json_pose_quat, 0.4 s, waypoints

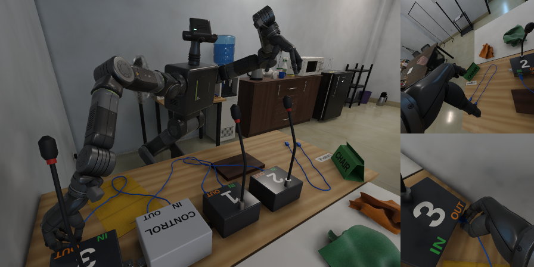R 266 -828 810, 8 -1 -100, -38 -93 -2, 7, tips 18 36 124, 23 61 127, 6 56 126, -13 51 122, -28 51 110. L 504 -25 1174, 0 0 -100, -100 0 0, 96, tips 15 12 123, 21 -106 124, 4 -106 125, -13 -107 122, -28 -104 102. Base. Camera 732 -921 1269, -53 75 -40, 81 58 0
{"right": {"position": [0.266, -0.828, 0.810], "rotation": [0.003, -0.981, 0.192, -0.039], "gripper": 0.007, "thumb": [0.018, 0.036, 0.124], "index": [0.023, 0.061, 0.127], "middle": [0.006, 0.056, 0.126], "ring": [-0.013, 0.051, 0.122], "little": [-0.028, 0.051, 0.110]}, "left": {"position": [0.504, -0.025, 1.174], "rotation": [0.002, -0.707, 0.707, 0.000], "gripper": 0.096, "thumb": [0.015, 0.012, 0.123], "index": [0.021, -0.106, 0.124], "middle": [0.004, -0.106, 0.125], "ring": [-0.013, -0.107, 0.122], "little": [-0.028, -0.104, 0.102]}, "base": [0.000, 0.000, 0.000]}

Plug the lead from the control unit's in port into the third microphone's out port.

{"right": {"position": [0.266, -0.827, 0.811], "rotation": [0.004, -0.981, 0.191, -0.038], "gripper": 0.029, "thumb": [0.015, 0.024, 0.124], "index": [0.021, 0.070, 0.125], "middle": [0.004, 0.070, 0.125], "ring": [-0.012, 0.066, 0.121], "little": [-0.028, 0.070, 0.109]}, "left": {"position": [0.504, -0.024, 1.174]}, "base": [0.000, 0.000, -0.001]}
